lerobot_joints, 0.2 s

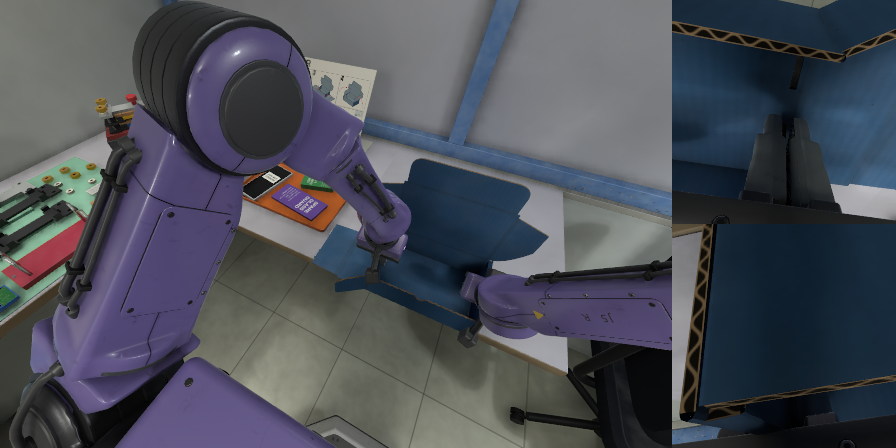R joints 137 4 27 120 46 39 -61, 528 -104 29, 62 0 -78, 0 100 0, 14. L joints 145 -10 16 111 -15 -22 44, 504 118 27, 27 0 -96, -1 100 0, 7. Torso joints 681. Base. Camera 120 37 575, 59 31 -75, 46 -89 0
{"right_j1.pos": 137.1, "right_j2.pos": 4.5, "right_j3.pos": 27.3, "right_j4.pos": 119.7, "right_j5.pos": 46.5, "right_j6.pos": 39.0, "right_j7.pos": -61.5, "right_grip.pos": 15, "left_j1.pos": 145.1, "left_j2.pos": -9.5, "left_j3.pos": 16.3, "left_j4.pos": 111.3, "left_j5.pos": -15.5, "left_j6.pos": -22.3, "left_j7.pos": 43.6, "left_grip.pos": 7, "t1.pos": 681.0, "forward.pos": 0.0, "left.pos": 0.0, "turn_left.pos": 0.0}

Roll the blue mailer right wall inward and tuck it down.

{"right_j1.pos": 136.9, "right_j2.pos": 4.7, "right_j3.pos": 27.7, "right_j4.pos": 121.7, "right_j5.pos": 42.1, "right_j6.pos": 41.6, "right_j7.pos": -58.4, "right_grip.pos": 10, "left_j1.pos": 145.6, "left_j2.pos": -9.1, "left_j3.pos": 16.6, "left_j4.pos": 112.7, "left_j5.pos": -15.6, "left_j6.pos": -21.9, "left_j7.pos": 43.2, "left_grip.pos": 6, "t1.pos": 680.7, "forward.pos": 0.0, "left.pos": 0.0, "turn_left.pos": 0.0}
